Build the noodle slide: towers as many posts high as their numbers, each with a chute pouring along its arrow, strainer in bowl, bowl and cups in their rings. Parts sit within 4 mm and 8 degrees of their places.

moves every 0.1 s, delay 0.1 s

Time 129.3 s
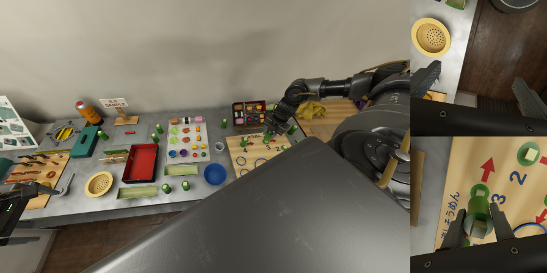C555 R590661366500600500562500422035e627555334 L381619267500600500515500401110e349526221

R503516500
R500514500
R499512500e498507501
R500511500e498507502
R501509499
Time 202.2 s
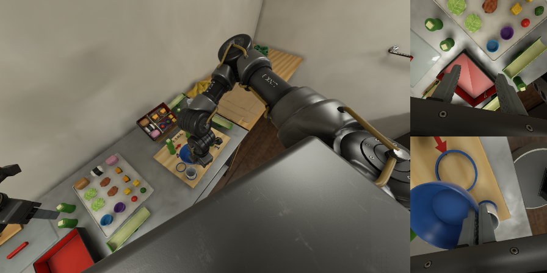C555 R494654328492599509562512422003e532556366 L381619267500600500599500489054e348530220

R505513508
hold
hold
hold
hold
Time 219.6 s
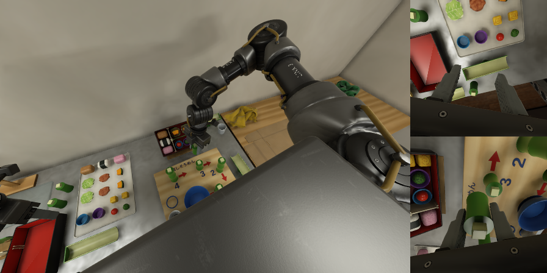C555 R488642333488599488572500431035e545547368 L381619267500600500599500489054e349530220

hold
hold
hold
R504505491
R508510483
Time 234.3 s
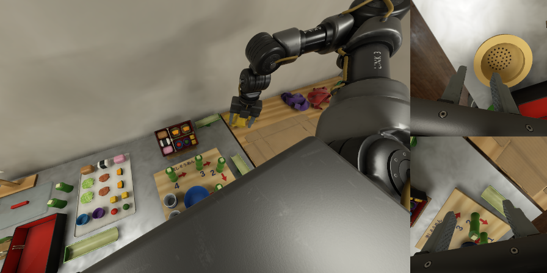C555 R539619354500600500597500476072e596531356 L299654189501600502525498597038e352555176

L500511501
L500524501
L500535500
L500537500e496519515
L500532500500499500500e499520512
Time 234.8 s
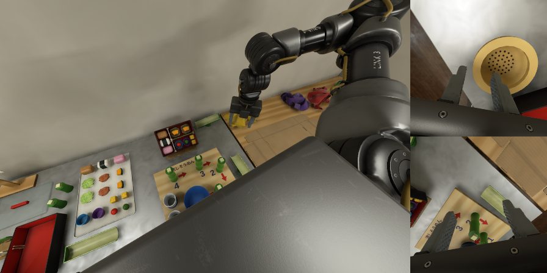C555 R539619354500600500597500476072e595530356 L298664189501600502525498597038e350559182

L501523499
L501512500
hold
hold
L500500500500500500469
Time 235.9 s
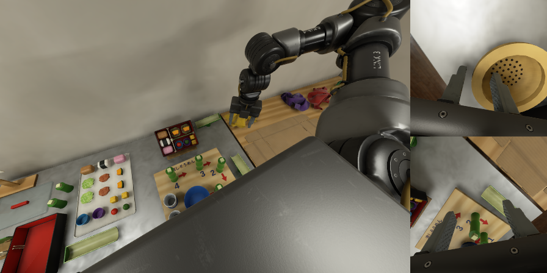C555 R539619354500600500597500476072e596531356 L298672189501600502524498597033e350564184

hold
hold
hold
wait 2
L500486500
L500471500
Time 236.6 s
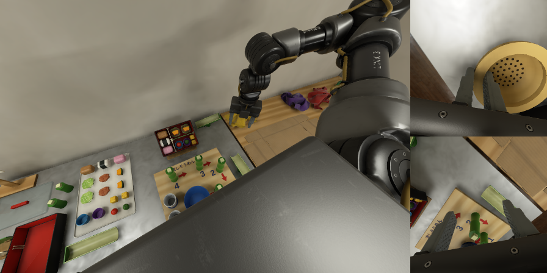C555 R539619354500600500597500476072e596531356 L298669189501600502524498597015e350563184

L501455503500502501500
L504448509500504500500
L511451523500506500500
L517461536500507499500
L523474547500508499500
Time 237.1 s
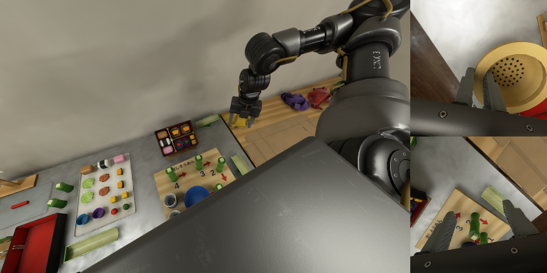C555 R539619354500600500597500476072e595531357 L303648199500600502532498595015e353555174

L527482551500508499500
L531488551500508499500
L535492549500508499500
L538495548500508499500
L540497547500508500500
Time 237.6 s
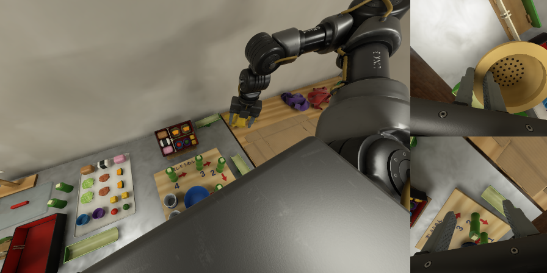C555 R539619354500600500597500476072e595531357 L317643220501600501543498590015e352553176

L542498544500509500500
R500500500 L544500542501509499500
L546501540501508499500
Re500501500 L548501538501508499500e492496524
L549501535500508499500
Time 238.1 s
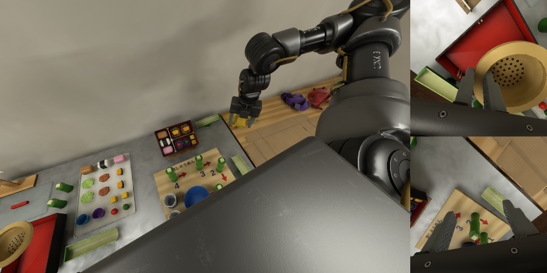C555 R539619354500600500597500476072e596531357 L338643240501600502555498583015e349553184

L550501535500508500500
L552503532500508500500
L552503530500508499500
L553503528500508499500
L554502526500508499500
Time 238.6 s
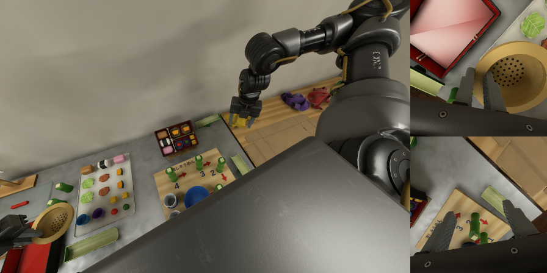C555 R539619354500600500597500476072e596531356 L363644255501600501566498575015e346553201

L556503524500509500500e497500550
L557503523500509499500
L556503521500508499500
L557503520500508499500e509500564
L559503518500508500500e514497572
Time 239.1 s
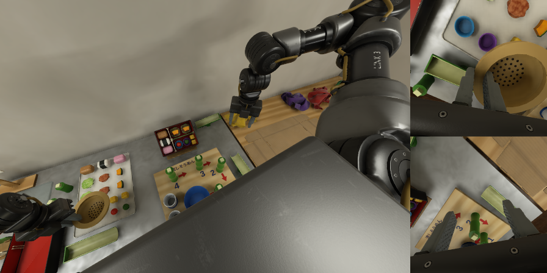C555 R539619354500600500597500476072e596531356 L393646267502600501577498564015e347554228

L559503516500508500500e522499575
L560503515500508500500e527505574
L559503514500509499500e537501573
L559502512500509499500e544496573
L559502510500508500500e551500571
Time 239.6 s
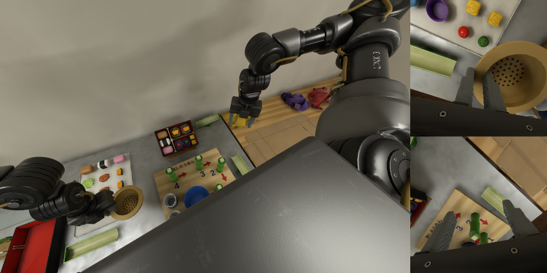C555 R539620354500600500597500476072e596531356 L421648274502600501585498553015e363554265

L560502509500508500500e557504566
L560503508500508499500e561506557
L561503507500508499500e565505552
L560501506500508499500e571496547
Re500498500 L561502505500508500500e575495542
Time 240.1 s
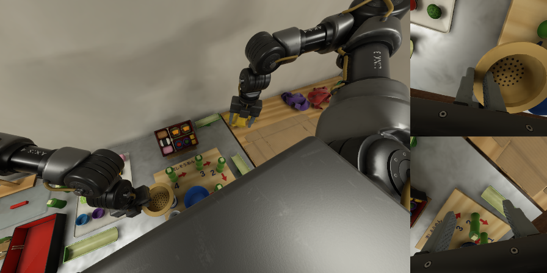C555 R539618354500600500597500476072e596530356 L447648277502600500590498542015e393554293

L560502504500509500500e572496533
L560501503500508499500
L558503501500508499500
L547501501501506499500
L535500501501505500500
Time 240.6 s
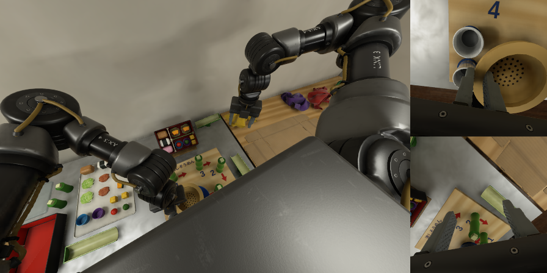C555 R539619354500600500597500476072e595530356 L475650278502600500595498530015e425555304

L518500501
L507500500
hold
hold
hold
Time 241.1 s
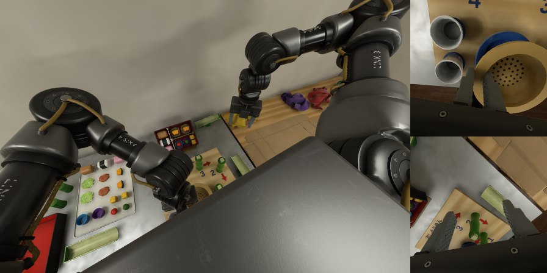C555 R539619354500600500597500476072e596530356 L480650278502600500596498528015e431556305

L498504503
L497508505
L496511506
L496513505
L498516504
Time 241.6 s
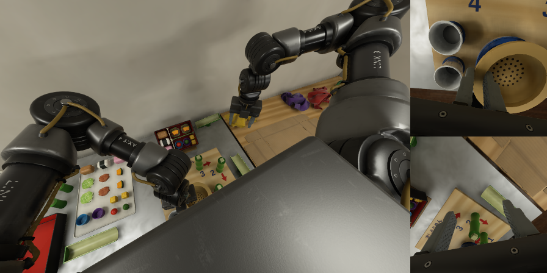C555 R539619354500600500597500476072e595530356 L479654280502600500596498528015e428559304

L499518502
L500518500
L500516500
L500513499
L500509499
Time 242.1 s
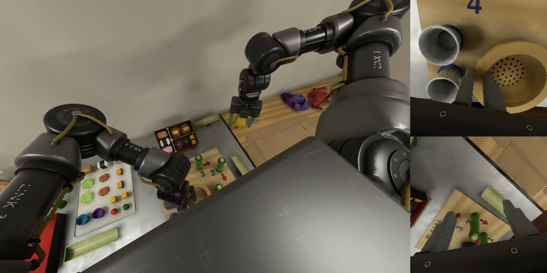C555 R539619354500600500597500476072e595530356 L478662281502600500596498528015e427566303

L500505500
hold
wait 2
L500500500
hold
hold
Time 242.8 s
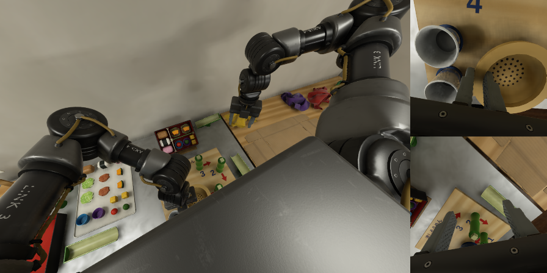C555 R539619354500600500597500476072e595530356 L478663281502600500596498528015e427567303

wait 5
L500500500500500500517
hold
hold
hold
hold
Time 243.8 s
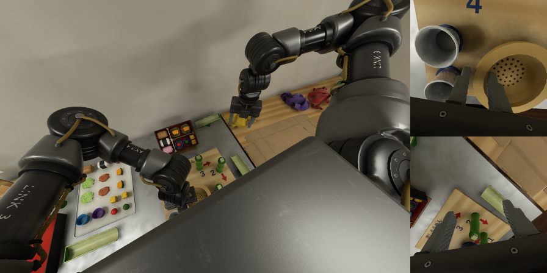C555 R539619354500600500597500476072e595530356 L478663281502600500596498528032e427567303

hold
L494490499
L486481500500501500522
L469478500500502500500
L454484500500503500500
L443490500500504500500
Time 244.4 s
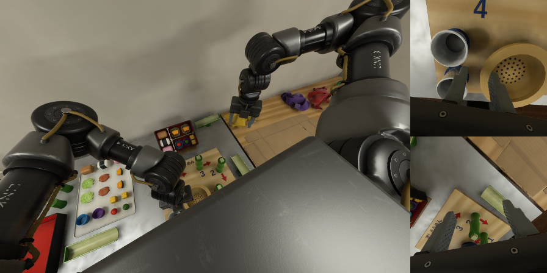C555 R539619354500600500597500476072e595530356 L471656281502600500596498526044e416560302

L439494500500504500500
L439496500500503500500
L439497500500503501500e435490466
L441498500499504501500e439489462
L440499500499504501500e442489457
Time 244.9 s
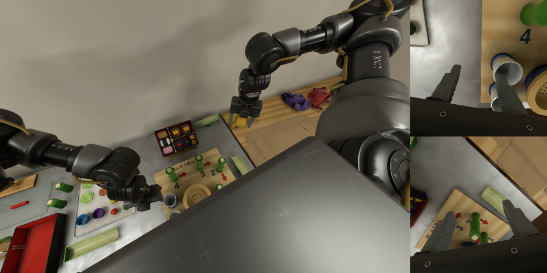C555 R539619354500600500597500476072e596530356 L442654281502600500598498520054e385555288

L440500501500503500500e444491451
L440501500500503500500e450492449
L440501500500503500500e456491449
L440500500500504501500
L441501500500504501500
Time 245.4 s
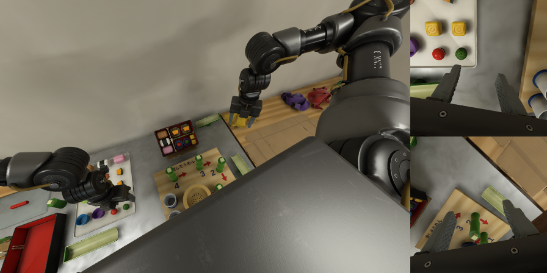C555 R539619354500600500597500476072e596530356 L413654282502600499599498515054e362551264

L441501500500504501500
L440502501501503500500e475503451
L440502500501503500500e480504454
L439502500500504501500e484504461
L439502500500504501500e490499470
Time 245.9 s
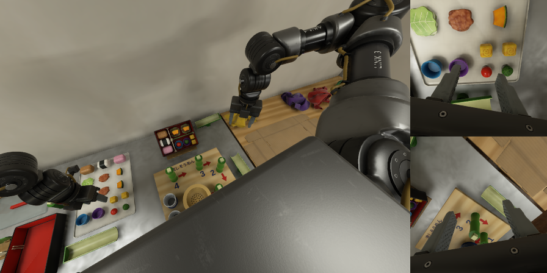C555 R539619354500600500597500476072e596530356 L385654282501600500600499509054e351551241

L441502501500504501500
Re500499500 L441503501500504501500e494502478
Re500500500 L441503501500504501500e495507482
L440503500500503500500
L440503499500503501500
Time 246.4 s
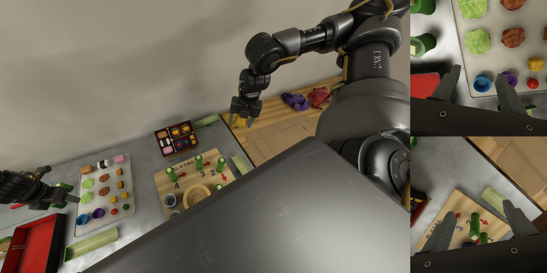C555 R539619354500600500597500476072e595530356 L353656282501600499600499502054e348553232

L443503500501503501500
L454503500500503501500
L467501501
L482501501500502501500
hold
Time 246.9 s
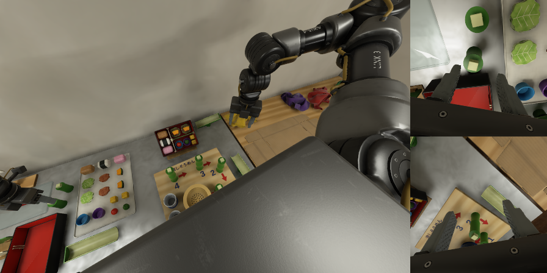C555 R539619354500600500597500476072e596530356 L333657282500600499600500498054e348554233

hold
hold
hold
L501511500
L501524500
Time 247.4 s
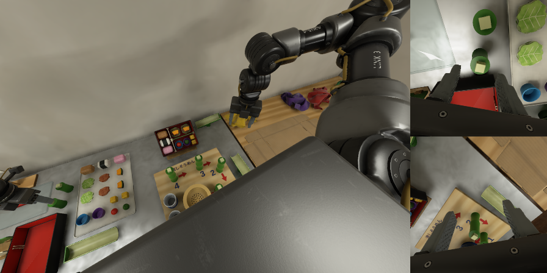C555 R539619354500600500597500476072e595530356 L332657282500600500600500498054e348555234

L502535500
L501537501
L501531500
L500522500
L500512500
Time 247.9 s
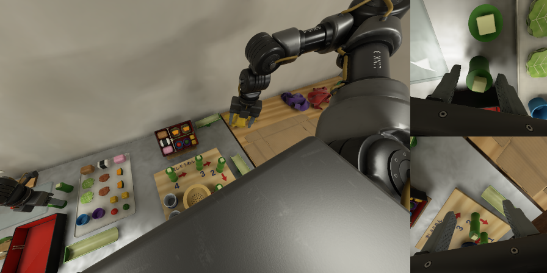C555 R539619354500600500597500476072e596530356 L333673282500600500600500498054e351564238

hold
hold
L500499500500500500470
hold
hold
hold
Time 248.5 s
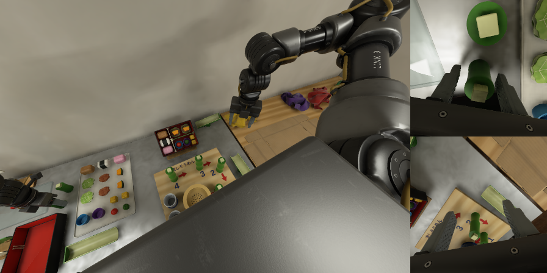C555 R539619354500600500597500476072e596530356 L333675282500600500600500498046e351565238

hold
hold
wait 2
L501486500500499500500
L504471500500498500500
L511456502501496500500
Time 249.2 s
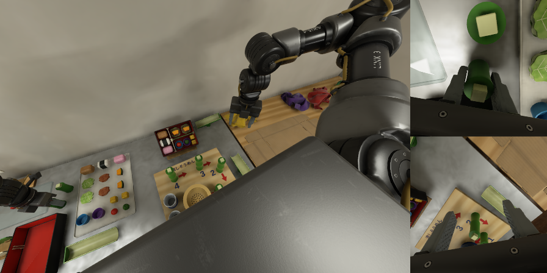C555 R539619354500600500597500476072e596530356 L333670282500600500600500499035e350562236

L522451503500495499500e494467488
Re500501500 L533450507500494500500e496469491
L542455509499494500500e499473497
L548464510499494500500
L553469512499494499500
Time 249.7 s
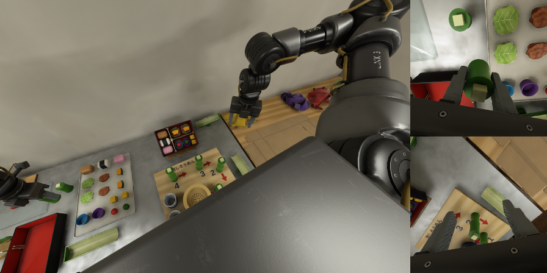C555 R539619354500600500597500476072e595530356 L349648286499600500600501508035e348549232

L556474512499494499500
L557477513500494499500
L558481512500495499500
L558483512500495499500e511490530
L559485513500494500500e514489536
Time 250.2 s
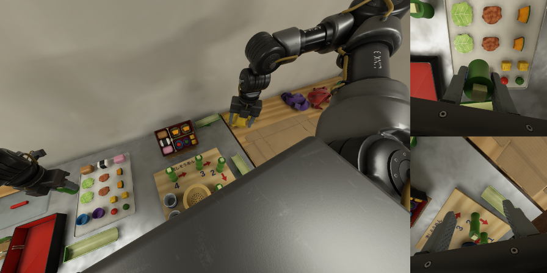C555 R539619354500600500597500476072e596530356 L376637291500600500598500518035e351544242

L559486514500494500500e517488540
L561488513499494499500e523484545
L561490513499494499500e526484546
L560491512500494500500e530487546
L561492513500494500500e534493547
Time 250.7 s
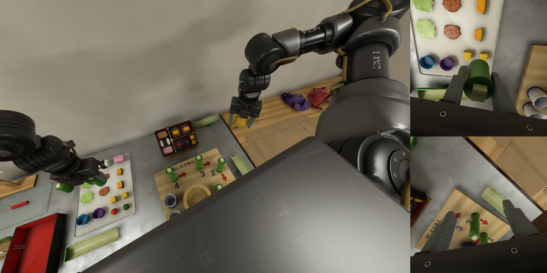C555 R539619354500600500597500476072e595530356 L407631298499600500596501528035e362537263

L560493513500494499500e535495544
L560494513500494499500
L560495513500494499500
L560495513500494500500e548491541
L559497513500494500500e553486538
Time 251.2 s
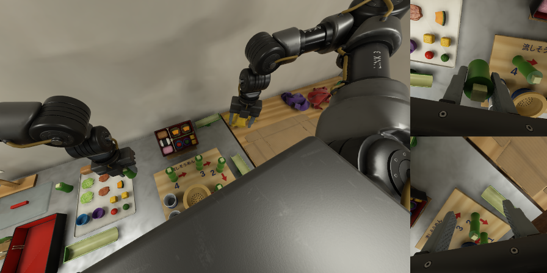C555 R539619354500600500597500476072e596530356 L436629304500600500593500538035e382535284

L558497512500495500500e552487533
L549499510500496500500
L536499507500497500500
L518499504
L506500501500499499500
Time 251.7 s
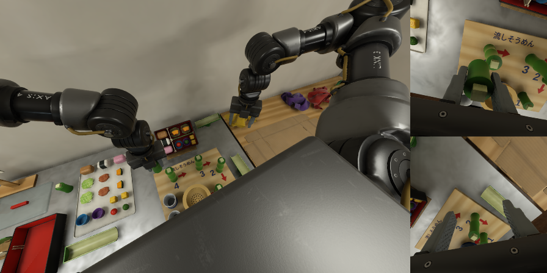C555 R539619354500600500597500476072e595530356 L454628308499600500590501543035e401532295

hold
hold
hold
hold
L508504503
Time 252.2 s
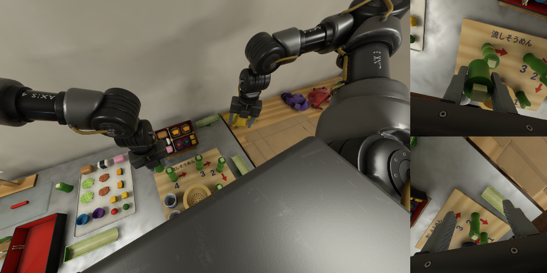C555 R539619354500600500597500476072e595530356 L454628308500600500590500543035e401533295

L514510507
L517515508
L514516507
L509517504
L503516501
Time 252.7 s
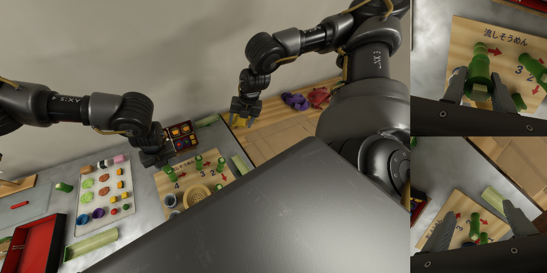C555 R539619354500600500597500476072e595530356 L461636311500600499590500543035e407538299

L500514499
L499512499
L500510500
L500509500
L500506500
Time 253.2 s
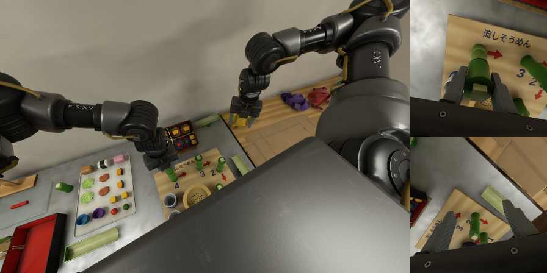C555 R539619354500600500597500476072e596530356 L461641311500600499590500543035e408543300

hold
hold
hold
hold
L500500500500500500519
hold
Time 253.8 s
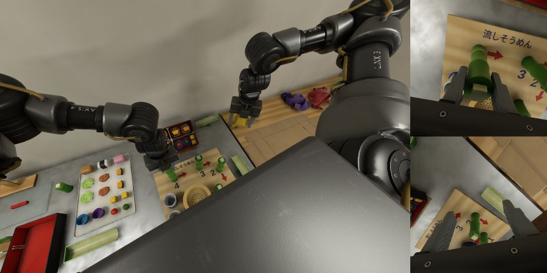C555 R539619354500600500597500476072e595530356 L461641311500600500590500543035e408544300

hold
hold
hold
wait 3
L500487500
L499473500
